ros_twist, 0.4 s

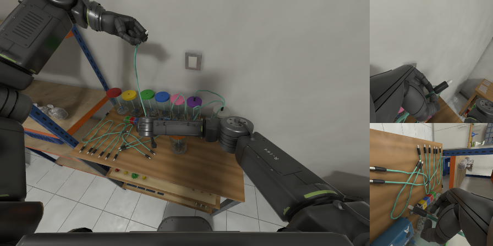R 535 184 174, 66 -24 -71, 13 97 -20, 7, tips 15 24 91, 15 52 92, 5 36 62, -8 34 55, -18 33 50. L 561 127 550, -47 -67 -57, -82 57 0, 0, tips 15 -30 90, 16 -44 92, 6 -38 52, -8 -37 47, -19 -36 43. Base. Head 0 49. Camera 134 2 672, 66 0 -75, 0 -100 0

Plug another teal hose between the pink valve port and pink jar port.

right_twist: {linear: {x: -0.001, y: 0.000, z: 0.000}, angular: {x: 0.00, y: 0.00, z: 0.00}}
right_gripper: {position: 0.000}
right_thumb: {thumb_x: 0.000, thumb_y: 0.012, thumb_z: -0.002}
right_index: {index_x: 0.004, index_y: -0.016, index_z: -0.002}
right_middle: {middle_x: 0.000, middle_y: 0.000, middle_z: 0.000}
right_ring: {ring_x: 0.000, ring_y: 0.000, ring_z: 0.000}
right_little: {little_x: 0.000, little_y: 0.000, little_z: 0.000}
left_twist: {linear: {x: -0.001, y: 0.000, z: 0.000}, angular: {x: 0.00, y: 0.00, z: 0.00}}
left_gripper: {position: 0.000}
left_thumb: {thumb_x: 0.000, thumb_y: 0.000, thumb_z: 0.000}
left_index: {index_x: 0.000, index_y: 0.000, index_z: 0.000}
left_middle: {middle_x: 0.000, middle_y: 0.000, middle_z: 0.000}
left_ring: {ring_x: 0.000, ring_y: 0.000, ring_z: 0.000}
left_little: {little_x: 0.000, little_y: 0.000, little_z: 0.000}
cmd_vel: {linear: {x: 0.000, y: 0.000}, angular: {z: 0.000}}
head: {pan: 0.00, tilt: 0.00}
